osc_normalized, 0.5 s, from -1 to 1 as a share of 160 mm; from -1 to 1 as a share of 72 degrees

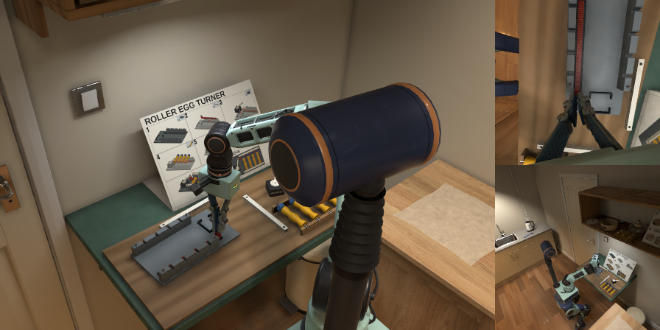R 481 0 72, -1 5 -100, 91 42 1, 4. Camera -390 561 1030, 64 -49 -59, -60 -80 1

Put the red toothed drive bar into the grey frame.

[0.001, -0.001, 0.064, 0.000, 0.000, 0.000, 0.68]
